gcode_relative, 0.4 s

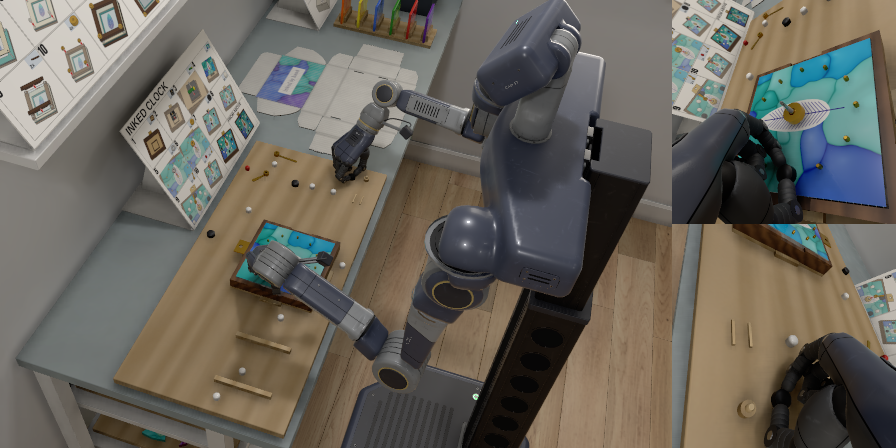R 396 -339 19, 1 0 -100, 52 85 0, 6, tips 18 31 106, 19 60 108, 6 43 71, -10 40 64, -21 39 57. L 450 64 52, 1 0 -100, -50 87 -1, 6, tips 18 -32 105, 19 -61 108, 6 -45 63, -10 -43 56, -22 -42 51. Base. Camera 95 982 1330, 16 -65 -74, -95 -30 6

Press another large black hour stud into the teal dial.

T1 G91 G1 X0.9 Y0.3 Z13.0 A0.0 B0.0 C0.0 S0.0
T1 M100 (index) 0.2 -1.4 0.1
T1 M100 (middle) 0.0 0.1 -3.0
T1 M100 (ring) 0.1 0.0 -3.6
T1 M100 (little) -0.3 0.1 -2.0
T2 G91 G1 X0.9 Y0.3 Z5.6 A0.0 B0.0 C0.0 S2.9
T2 M100 (thumb) -0.9 7.7 2.5
T2 M100 (index) -1.7 -10.2 4.8
